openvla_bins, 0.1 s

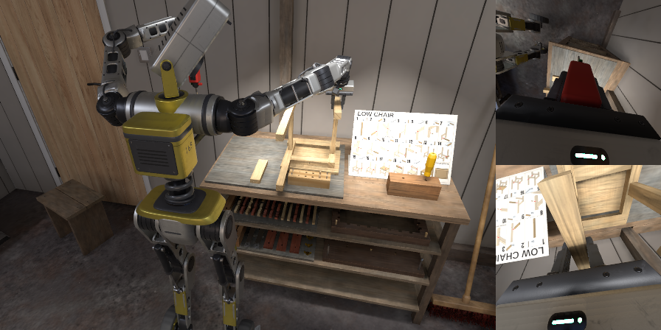R 398 -263 1443, 10 67 73, -98 -7 20, 29. L -231 -402 1402, 7 85 52, 24 -52 82, 42. Base. Camera 1620, -4 -85 -53

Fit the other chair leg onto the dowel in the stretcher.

128 131 130 128 128 128 1 128 128 128 128 128 128 74 128 128 128
